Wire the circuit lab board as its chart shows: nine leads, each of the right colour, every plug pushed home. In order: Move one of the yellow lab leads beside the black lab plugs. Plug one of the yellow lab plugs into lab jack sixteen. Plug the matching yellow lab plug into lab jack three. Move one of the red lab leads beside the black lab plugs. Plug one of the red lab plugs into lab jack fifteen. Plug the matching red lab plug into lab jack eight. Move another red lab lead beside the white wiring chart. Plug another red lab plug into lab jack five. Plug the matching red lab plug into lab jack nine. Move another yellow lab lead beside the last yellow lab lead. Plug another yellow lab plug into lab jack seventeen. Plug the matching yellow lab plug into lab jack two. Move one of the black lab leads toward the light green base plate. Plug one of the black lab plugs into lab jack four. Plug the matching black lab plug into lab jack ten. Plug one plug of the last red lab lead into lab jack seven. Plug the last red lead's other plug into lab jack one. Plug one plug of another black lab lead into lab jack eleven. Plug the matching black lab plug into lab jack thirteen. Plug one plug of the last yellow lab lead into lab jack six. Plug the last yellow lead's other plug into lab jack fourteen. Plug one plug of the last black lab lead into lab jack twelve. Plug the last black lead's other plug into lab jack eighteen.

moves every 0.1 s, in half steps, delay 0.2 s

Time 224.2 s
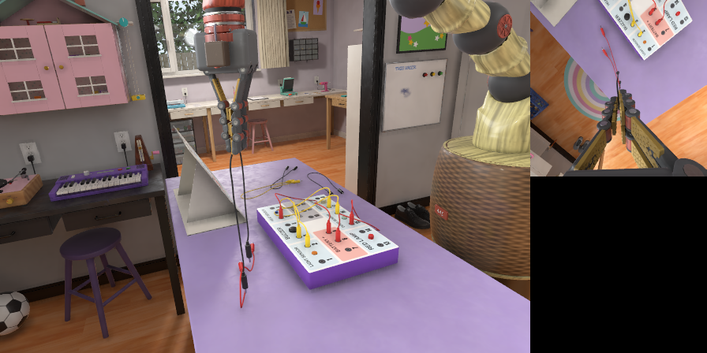C520 R482535392500600500596500471002e577473439

hold
hold
hold
R513482506
R521466509
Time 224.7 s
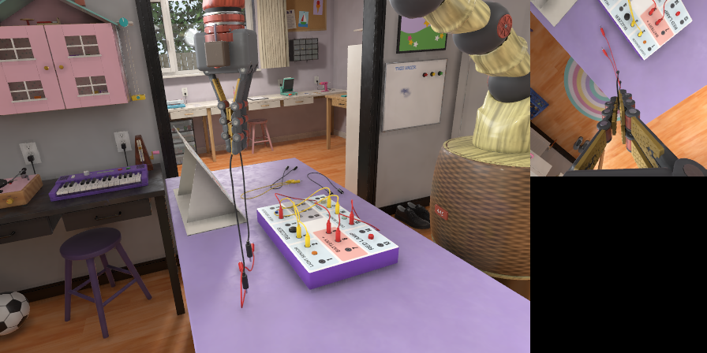C520 R482535392500600500596500471002e577473439

R529448511
R536442514500502500500
R547442514500512500500
R559448515499522498500
R570450513499532498500
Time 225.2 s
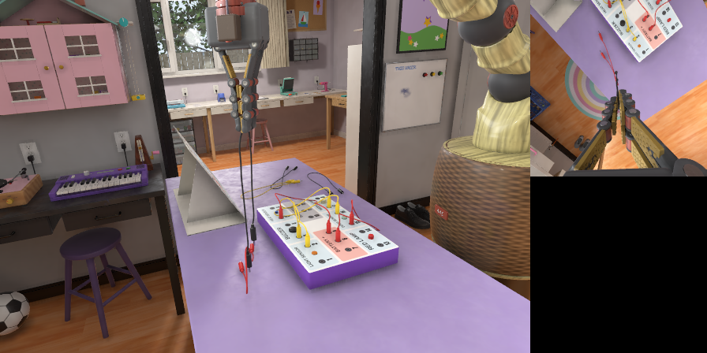C520 R487526394499600500596501470002e582464441

R580450515499540498500
R586450513500546500500
R590452513501548497500
R587462511501550497500
R577480509499550498500
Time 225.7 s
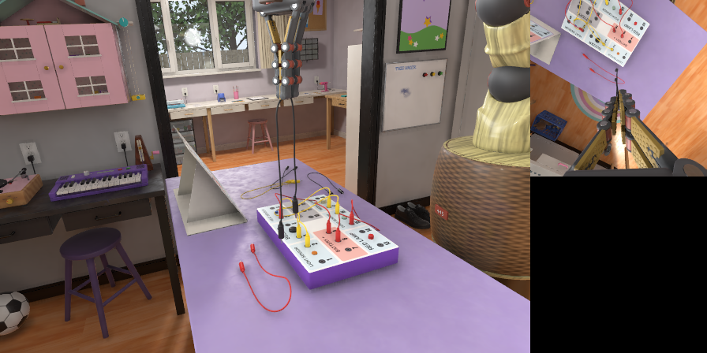C520 R508513397499600499579501438002e600444447

R563512506499546498500
R555540503499540498500
R550558504501538497500
R544560505499534498500
R530562504499520498500
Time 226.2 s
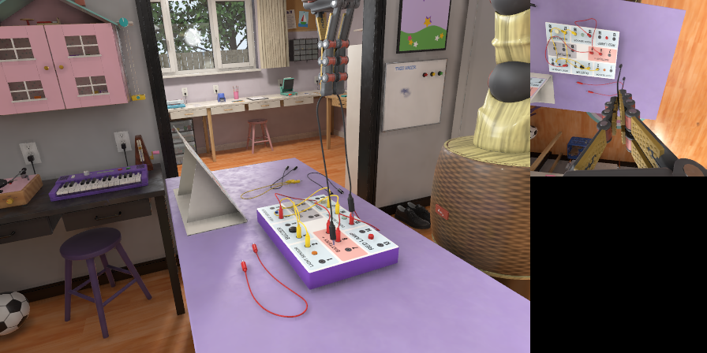C520 R526516398499600500546500411002e615433452

R514562504
R502562503500500500500
R501564502
R504562500
R510560497
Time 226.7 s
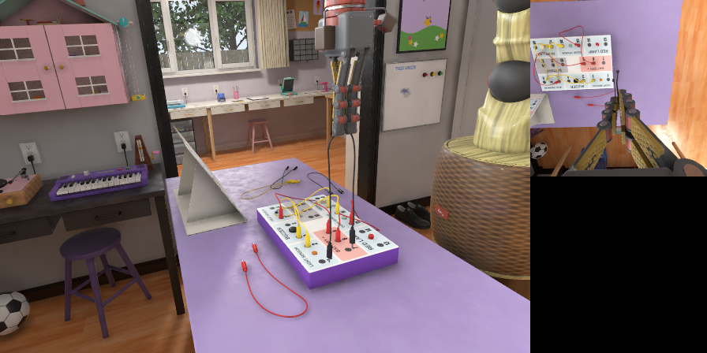C520 R530534398500600500535500406002e616434452

R514552485
R522548474
R528548468
R530546464
R528544461
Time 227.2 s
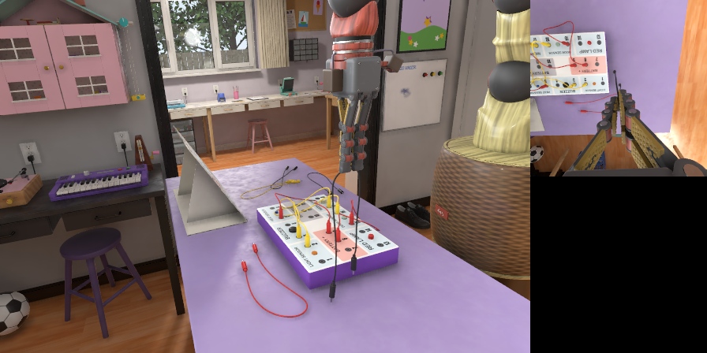C520 R533550394500600500535500406002e614438448

R528542456
R530538444
R531534429
R530532419
R529532414
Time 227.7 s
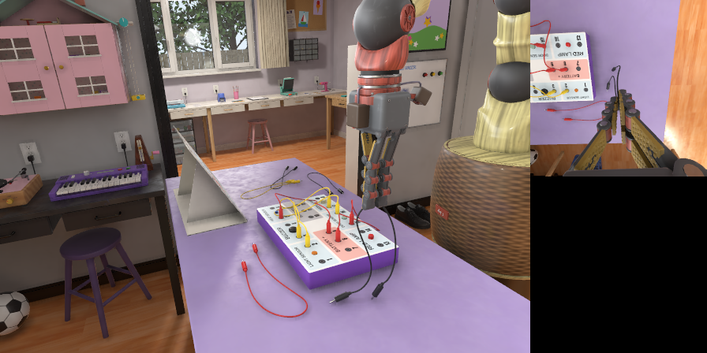C520 R541562381500600501535501406002e613442441

R531540413
R532548415
R533560417
R532568419
R530580428
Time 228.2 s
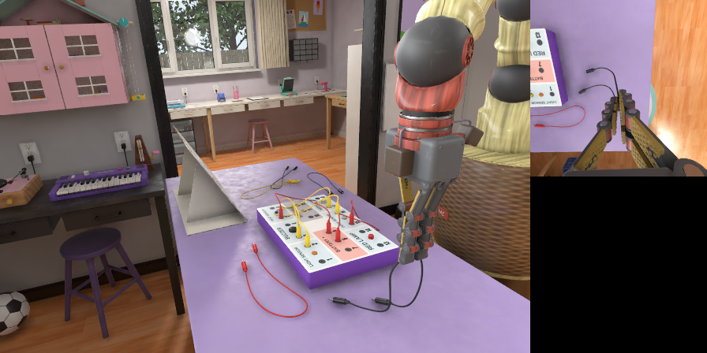C520 R549574357500600501535501406002e612452426

R526586437
R522594446
R519596452
R518594462
R514586469
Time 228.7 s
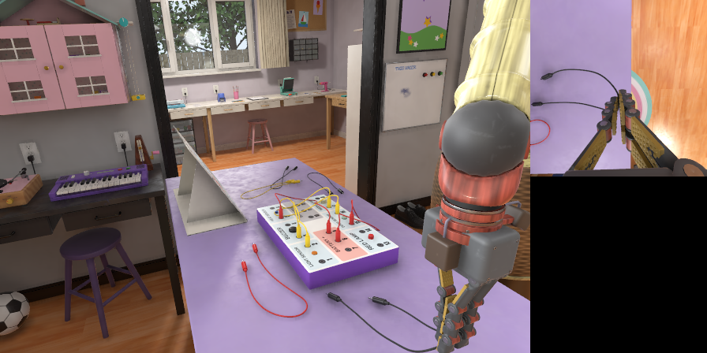C520 R556598338500600501535501406002e610469410

R510566481
R506544490
R502520496
R503504501
hold
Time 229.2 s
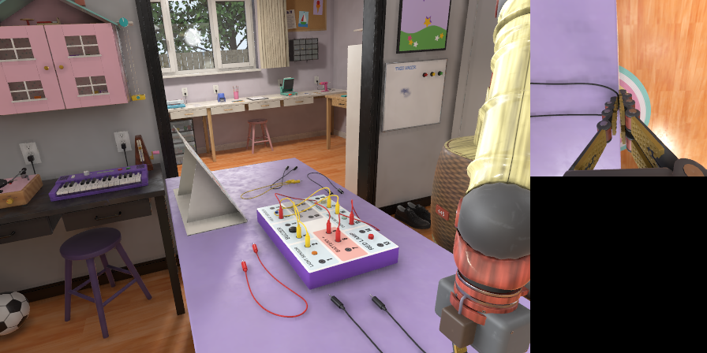C520 R558617332500600501535501406002e608485402

hold
hold
hold
R500496500
hold
R502496499
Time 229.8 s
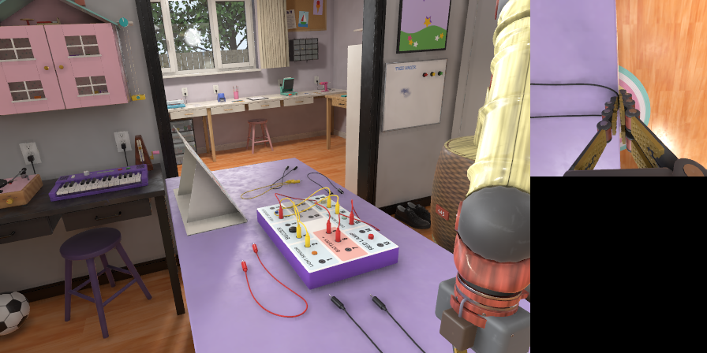C520 R558617331500600500535500406002e608486401

hold
Re501522502
hold
R500494504498500501518
hold
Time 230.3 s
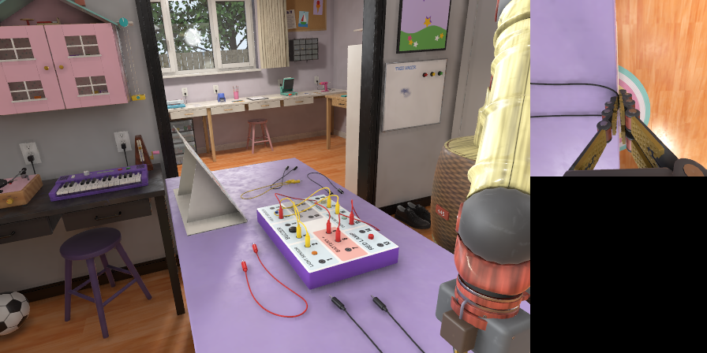C520 R558617331500600500535500406002e608486401

R500496504
R500496504
R499496507
R500494512
R498482513
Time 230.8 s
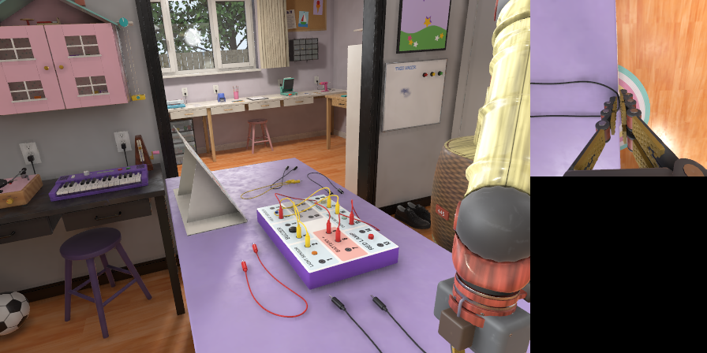C520 R558617332500600500535500406008e608486402

R496456514
R496432518500498500506
R494414526500492500500
R490424538502476499500
R480452553502450499500
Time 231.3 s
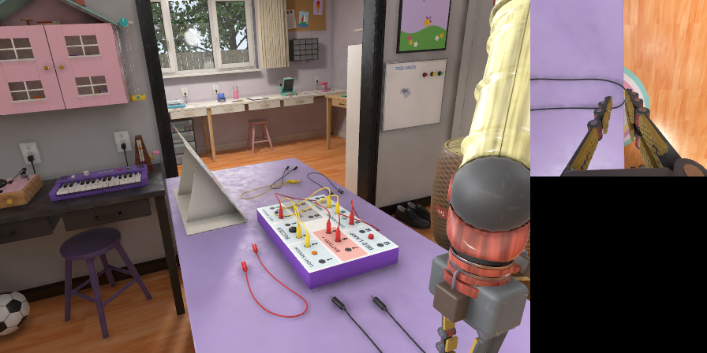C520 R557608335499600499536500407026e609480405

R475482565502430499500
R472492569502424499500
R477494568503422501500
R477492568501422502500
R477492568501422502500
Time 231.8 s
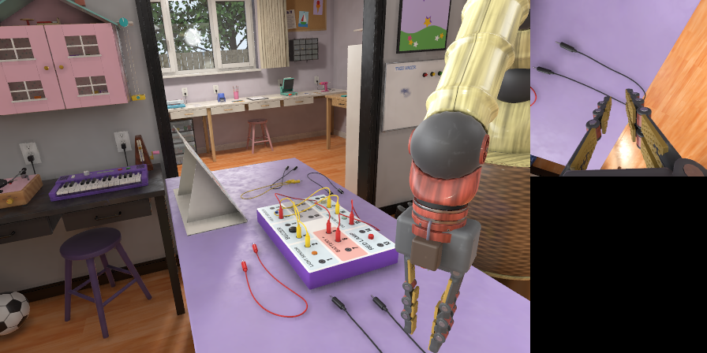C520 R550599350500600499579499439026e607469415

R475492569501422502500
R476492567503424501500
R477492564503428501500
R481494555501438502500
R486494540501456502500
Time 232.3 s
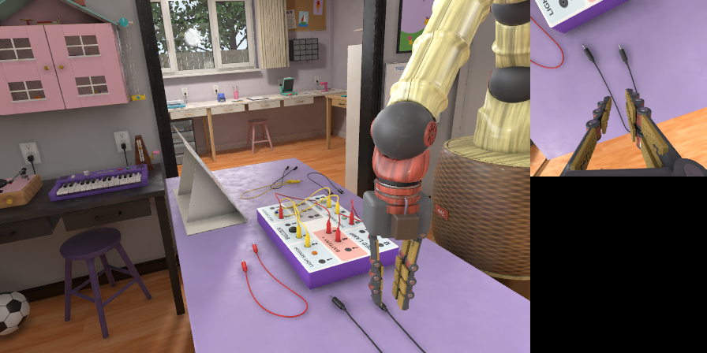C520 R543598368500600500600500506026e604464424

R493494525500472500500
hold
hold
hold
hold
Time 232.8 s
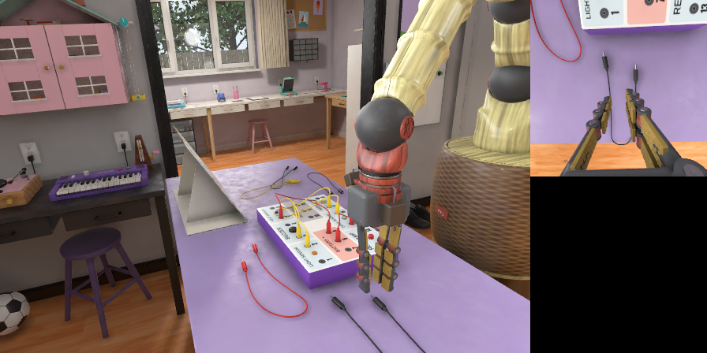C520 R540598375500600499594500535026e602462429

R487516517501494502500
R469536531501488502500
R459552542500486500500
R456554544500486500500
R465554536500488500500
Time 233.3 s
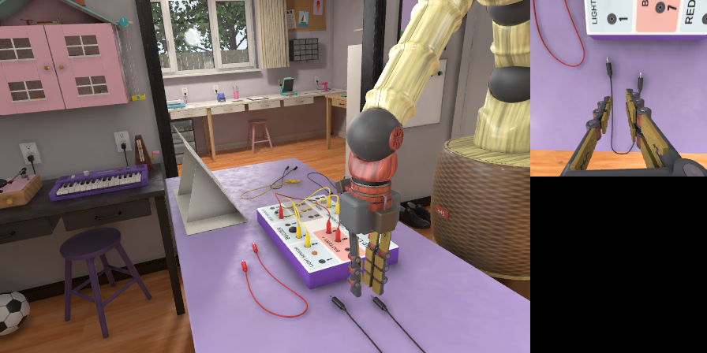C520 R536603379500600500592500540026e600464429

R477550525500492500500
R491542512499496503500
R500532504499498503484
R503516501
R504504502
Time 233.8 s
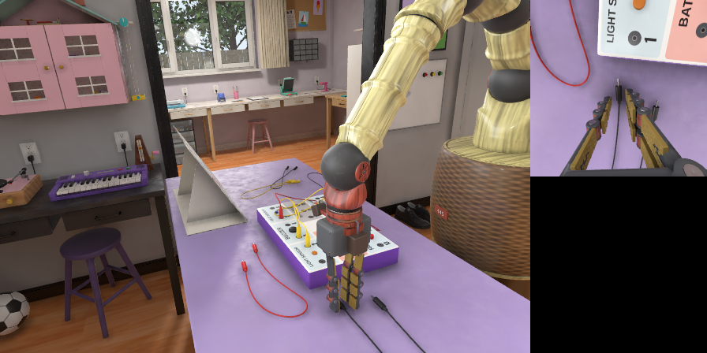C520 R529617385501600500588499547026e591475430

hold
R501502502
hold
hold
R501470502
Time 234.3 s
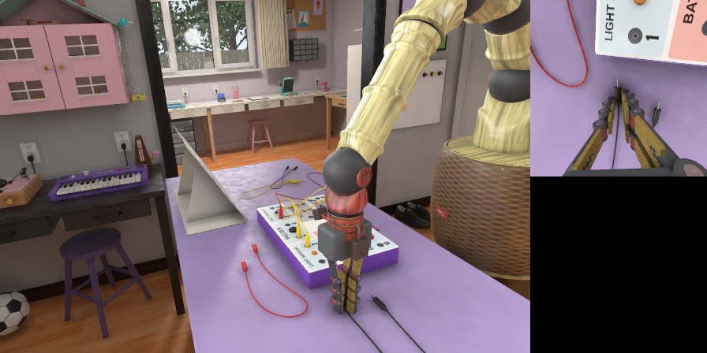C520 R529619385500600500588500548012e590476429

R502440503497500499500
R509420508488504495500
R519422517480506489500
R525448523469508481500
R528476525461510476500
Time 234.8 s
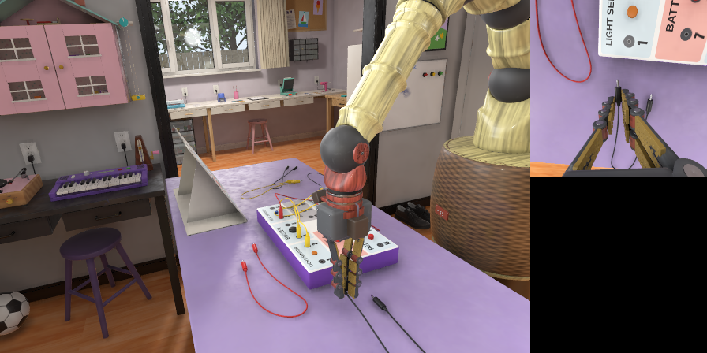C520 R530608386502600494589500546011e593469433

R529494527457510476500
R527494528456510479500
R523506537460510482500
R515518547464508486500
R504526544477504492500
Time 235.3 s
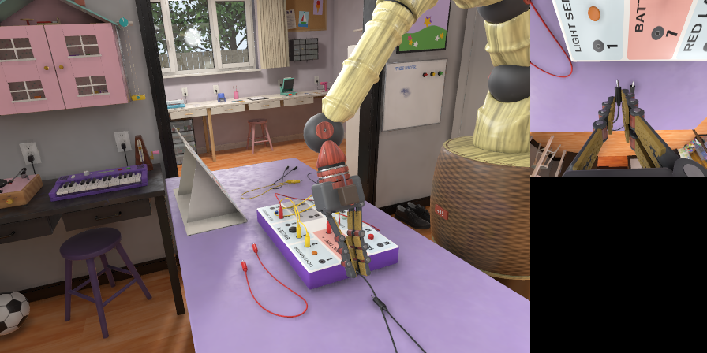C520 R537603392518589459592498538011e591464448

R496526537491502496500
R497516520
hold
hold
hold
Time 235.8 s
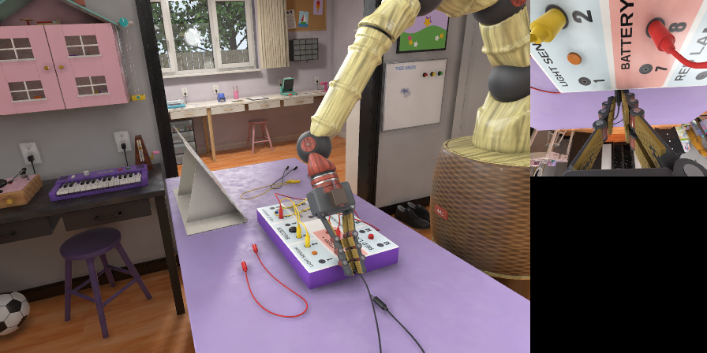C520 R537609400522582447593498535011e585471457

R499496498
R497494495
R496486500503500501500
R496476509506500503500
R496472514510500506500
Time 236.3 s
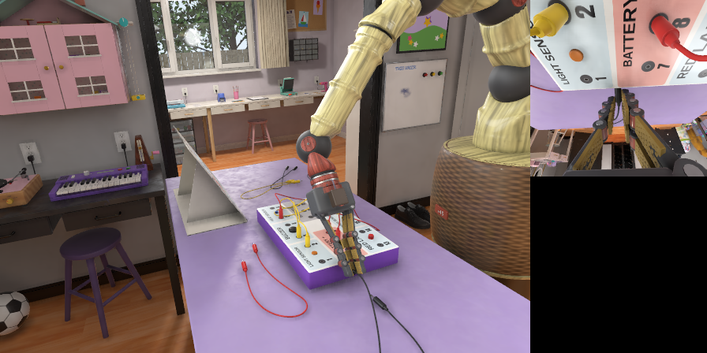C520 R536608400522582447593498535011e585471457

R498474517512500505500
R498476517515500505500
R494478517517500506500
R495484519516500504500
R496488518514498504494
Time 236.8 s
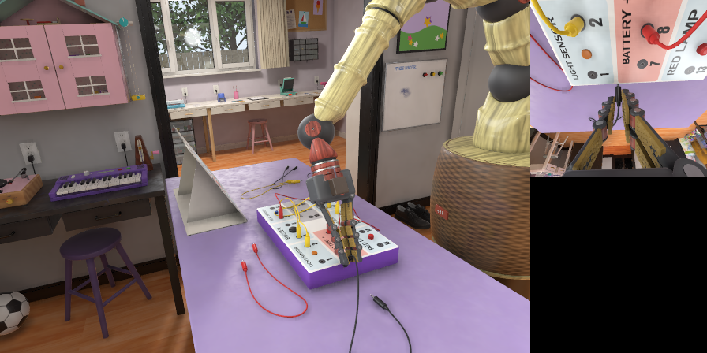C520 R535603403518588456594499535012e589464457

R498490508509498504494
R502488499504500502494
R505468497
R503442501
R500420504
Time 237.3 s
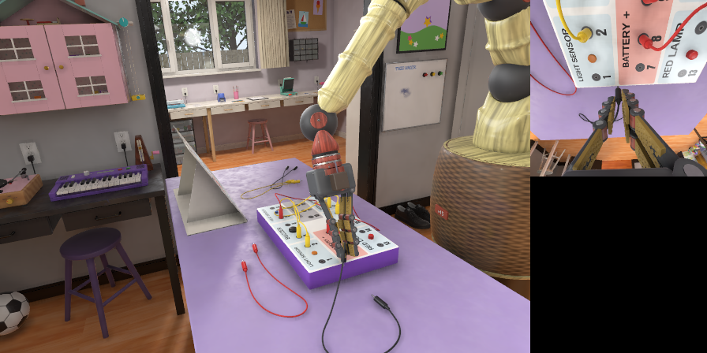C520 R534600405515592464594498535012e592461455

R497416511499504498500
R480426534499516498500
R465448564499528498500
R451470588500538500500
R444486599500544500500
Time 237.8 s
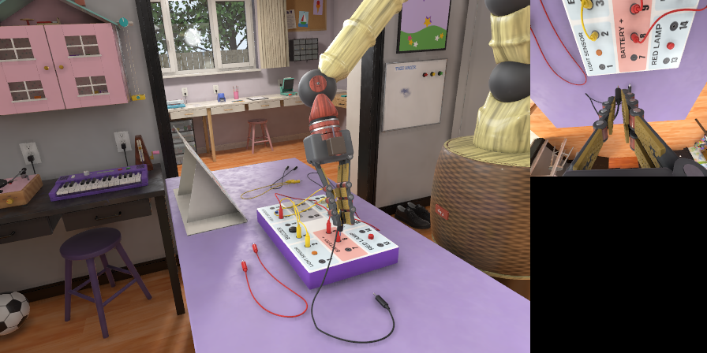C520 R531582410512592463596498528011e599450460

R442494600500546500500
R444496599500546500500
R444496599501546502500
R445498598501546502500
R452514589501542502500
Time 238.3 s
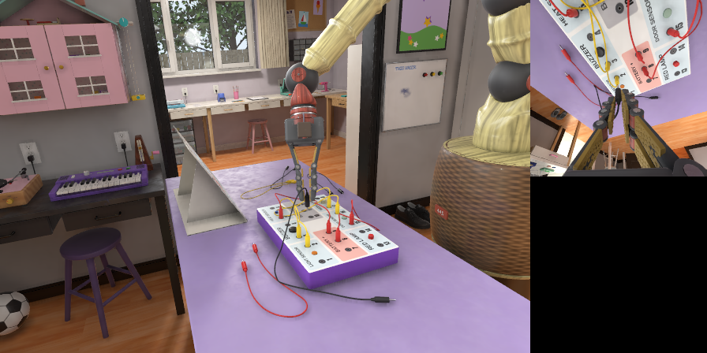C520 R516579435497592460599497487011e598448472

R461536573503534501500
R478558542503520501500
R490568515
R501564502501502502500
R504548500
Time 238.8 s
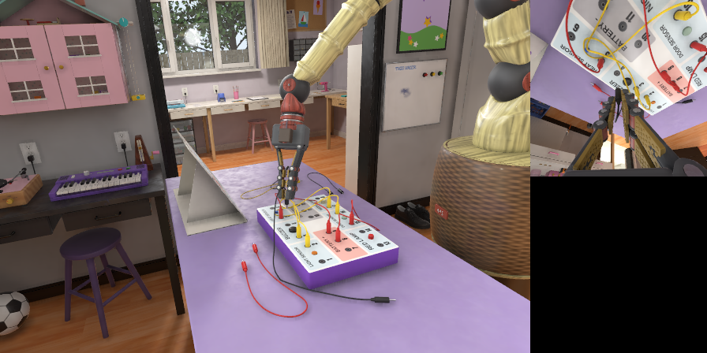C520 R505586453486592463591497460011e593452480

R504522500
hold
hold
hold
hold
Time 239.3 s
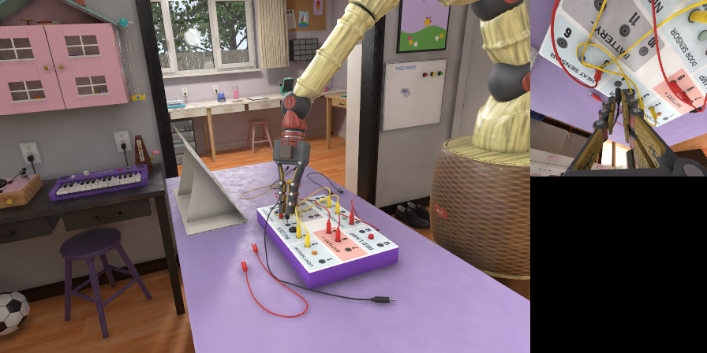C520 R505597453485592464591498459011e589458480

hold
R501502502
R502504499
R502506499
R503506501
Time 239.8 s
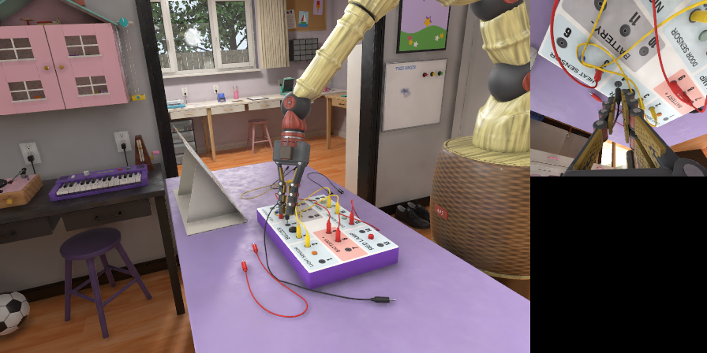C520 R505598453486592464591498459011e589459480

R503506501
R503506501
hold
hold
hold
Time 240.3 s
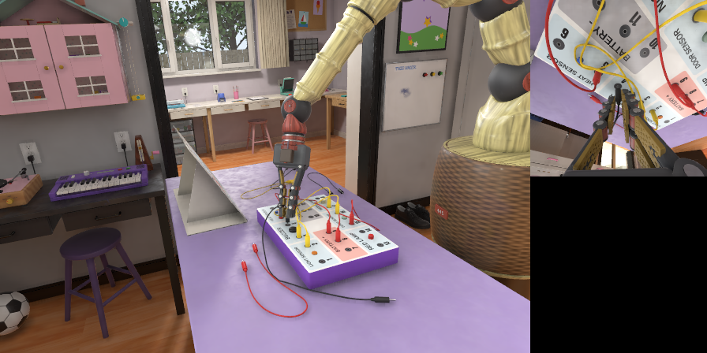C520 R505600453486592464591498459011e588460480

R503508501498500501500
R503514501
R503520501
R504522502
R503524501502500499500
R503524498505500497500
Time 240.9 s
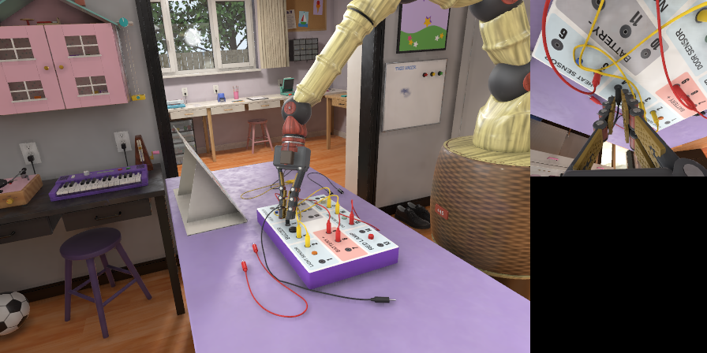C520 R505601453485592463591498459011e587461480

R501516495507500496500
R501514495506500499500
R503508498498500501500
R503502501493500504500
R503502501493500504500
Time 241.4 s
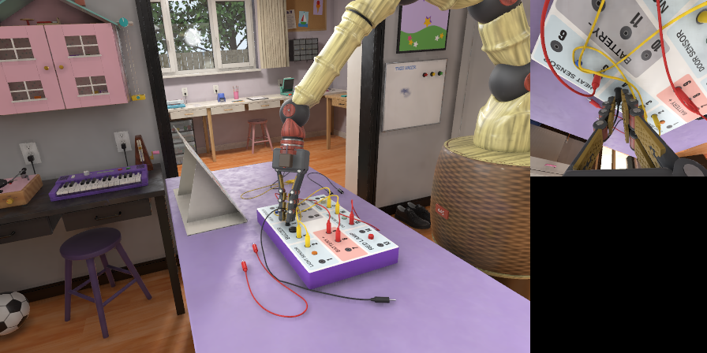C520 R505603453487593467591498459011e585462479

R503502501
hold
hold
R502502499500500500510
hold
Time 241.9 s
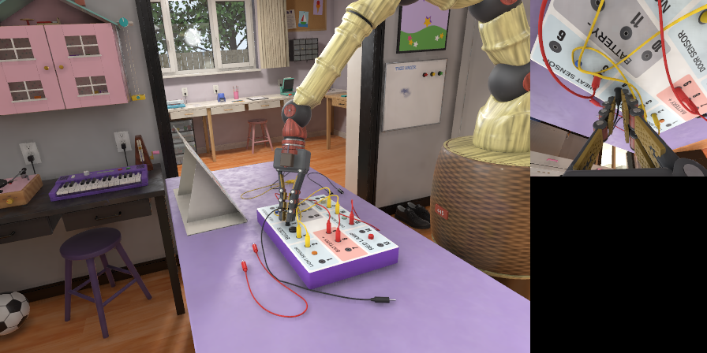C520 R505603453485592463591498459011e586462480

hold
hold
hold
hold
hold
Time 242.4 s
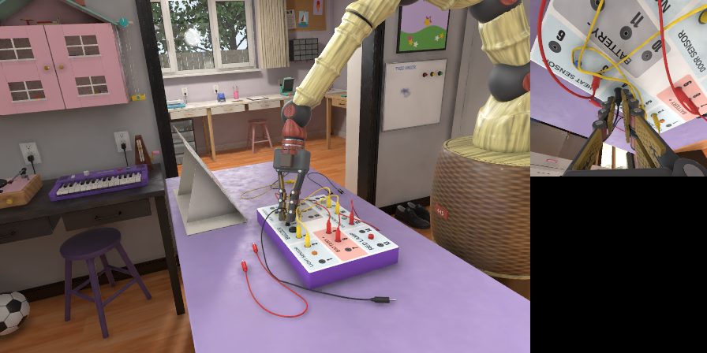C520 R505603453486592464591498459015e586462480

hold
R506486506
R507468512
R507450517502500499505
R508438518507500496500
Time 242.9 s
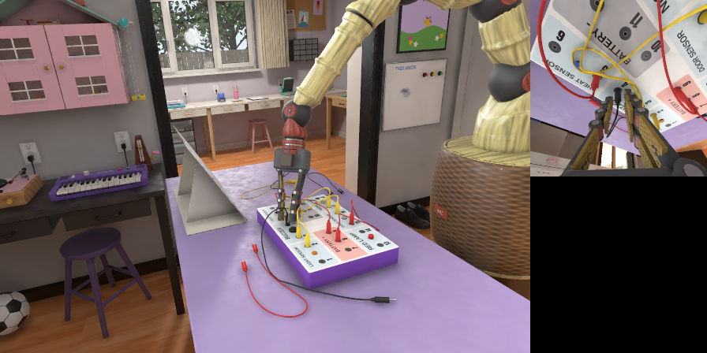C520 R505602453485592463591498459021e587462480

R508434514515498494500
R504436507525498491500
R503446501525500488500
R500460500520500491500
R499476503513500495500
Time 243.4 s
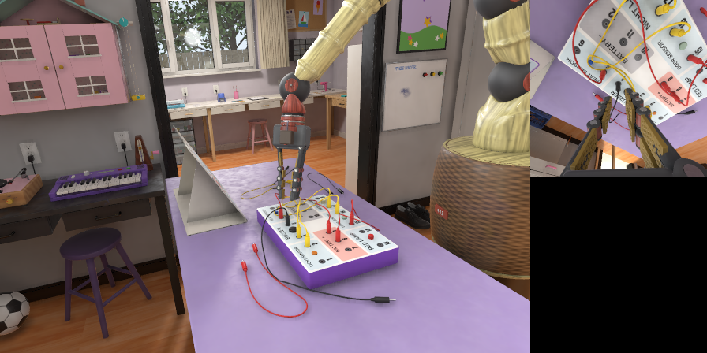C520 R507588457489596473591499459025e593452479

R502488503
R504494502502500499500
hold
hold
R515498478502512499500
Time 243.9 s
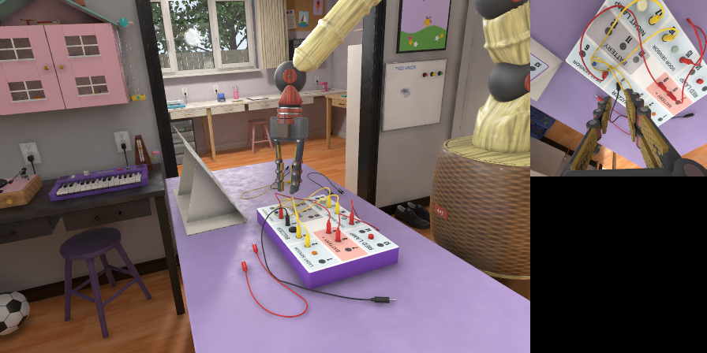C520 R507582457493598483591499459026e594449476

R529500449503528498500
R544502420505542497500
R552502401505550497500
R555502395504554495500
R556504397503556494500
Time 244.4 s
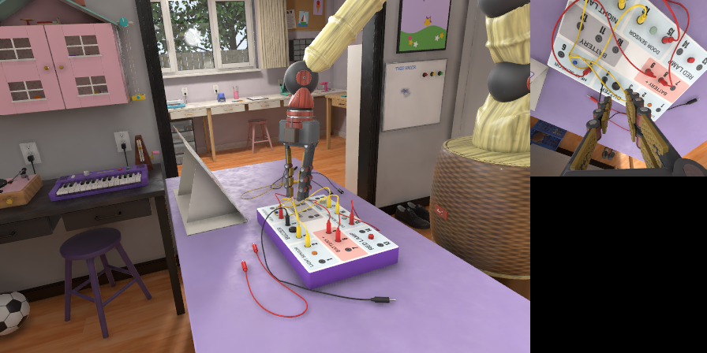C520 R513583444492599488579499439026e597447470

R555504398503556494500
R555502398502556492500
R556502397501556493500
R556504397501556493500
R557508398500556491500
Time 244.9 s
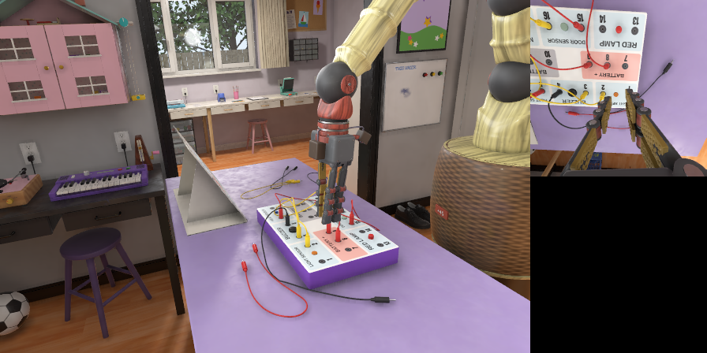C520 R528585416494600498539500408026e603446454

R554514405500552491500
R542538423499542494500
R529560449497530495500
R515560478
R506544494497504499500
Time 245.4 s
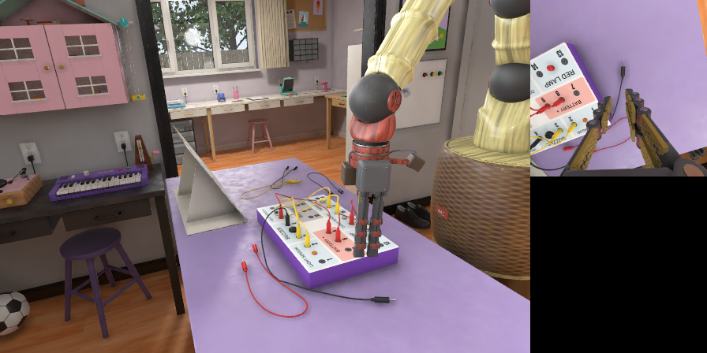C520 R541592391499600502495501400026e605451439

R502520503
hold
R502496503
hold
hold
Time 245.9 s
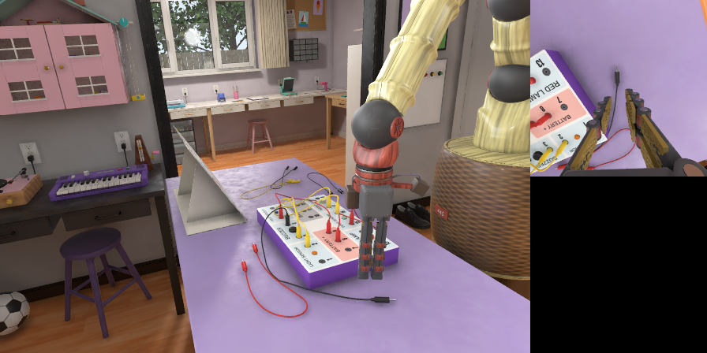C520 R542600389500600500491500400026e602457435

hold
R511524503
R523552503498502501500
R525568504
R517564502
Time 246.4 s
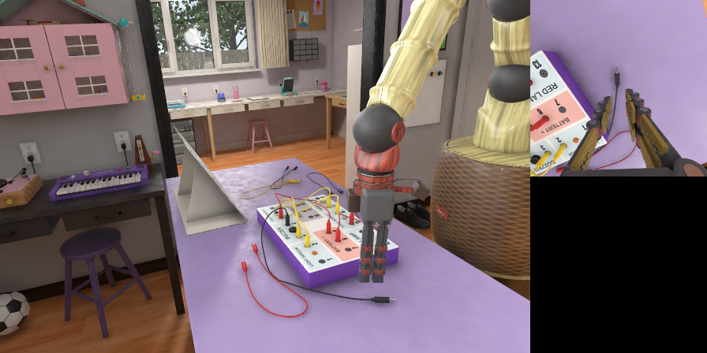C520 R543602389500600500491500400026e602458434

R511552503
R506536503500500500484
R502518503
hold
R502502503
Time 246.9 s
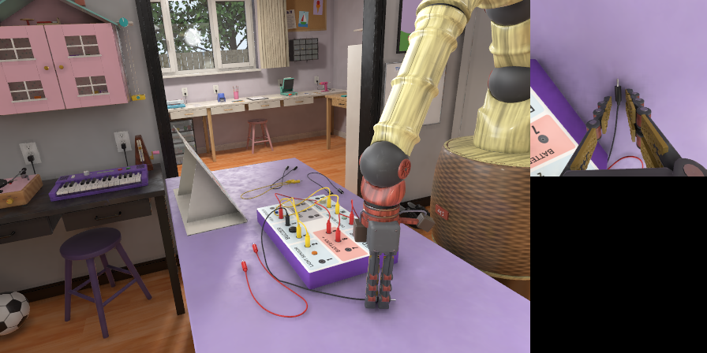C520 R546619389500600500490500401026e598466430

hold
hold
hold
R503472501
R504442502500498500500
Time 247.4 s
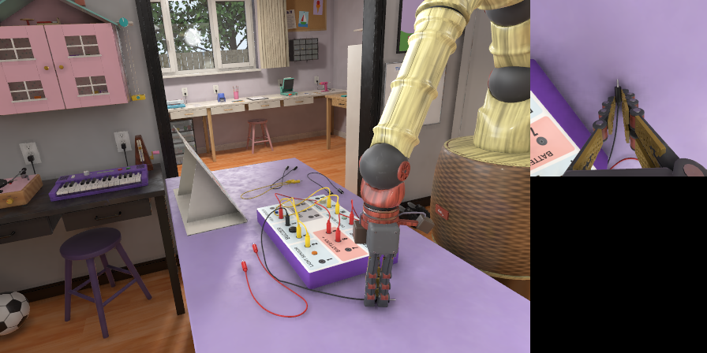C520 R546619390500600500490500401011e598467430

R499420503498482501500
R499422505500462500500
R494448506500442500500
R491480505500430500500
R491498505502424499500
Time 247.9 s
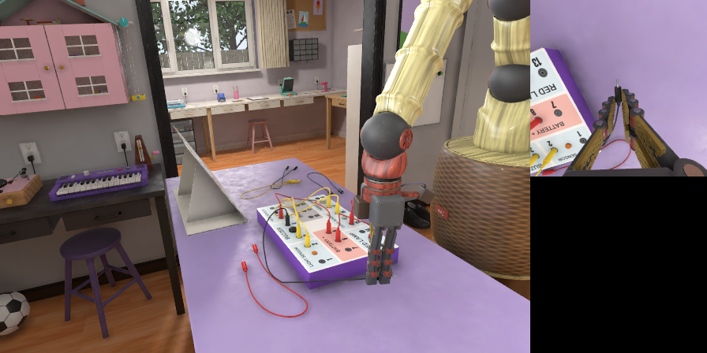C520 R546604390500600500509500400011e602458434

R493496504503422501500
R496494505501424502500
R497492506501424502500
R495494507500424500500
R492494507498424501500
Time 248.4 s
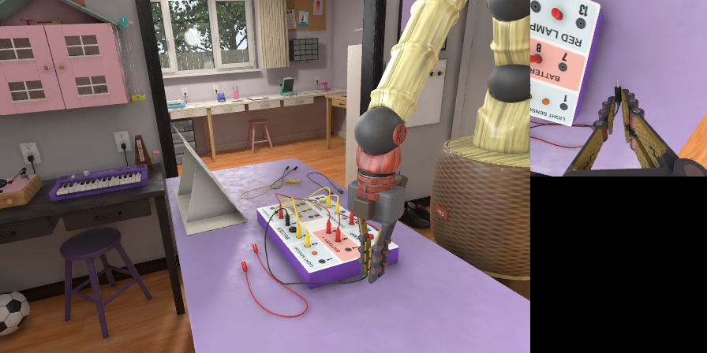C520 R544603391500600500571500430011e602458435

R491496505495426503500
R493494504490426503500
R496494505482432501500
R497494506475438500500
R496496505469446497500
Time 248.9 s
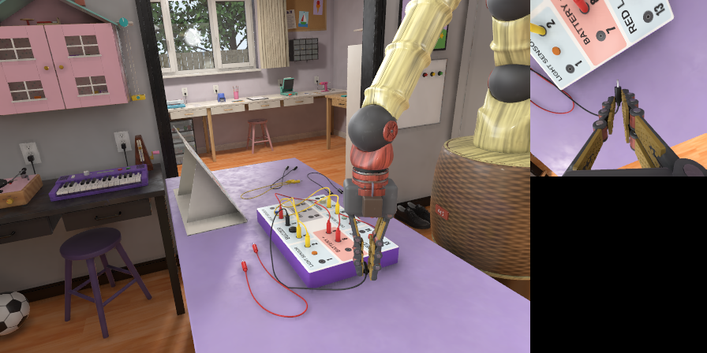C520 R542603391500600494600500492011e601457437

R496494505465454490500
R496494505461468488500
R496498505457480485500
R491508517459492484500
R486520529464498489500
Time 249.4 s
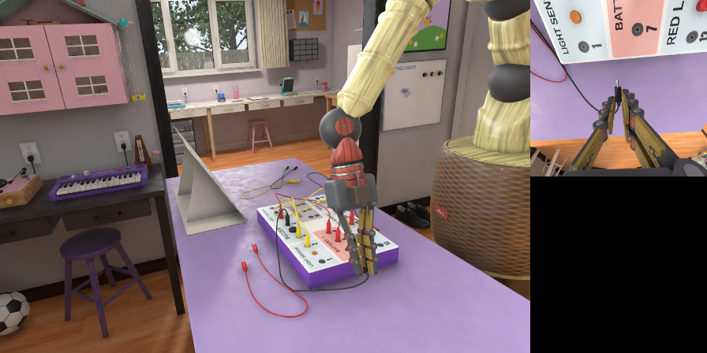C520 R540602392514593466594498533011e595460446

R488528535477500492500
R490526531
R495514519497502499500
hold
hold
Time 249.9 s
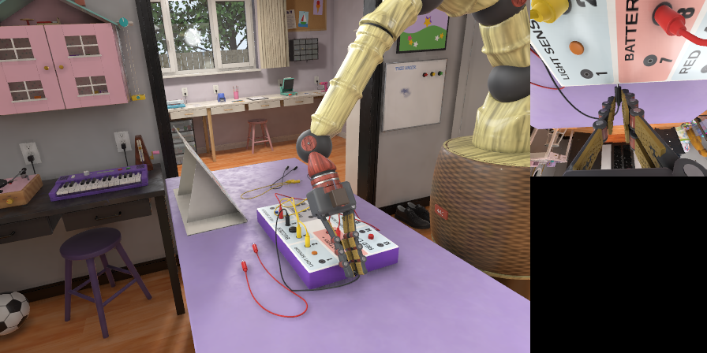C520 R536608398522582447593498536011e585470456

hold
R500498504
R499496505
R499486510504500502500
R498476513506498503500
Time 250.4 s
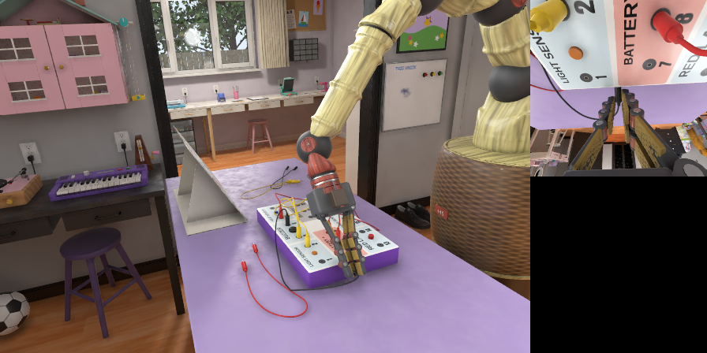C520 R536609399522582447594498535011e585471457

R497470515509498504500
R496472516512500505500
R496476516515500505500
R495480519517500506500
R495484519517500506500
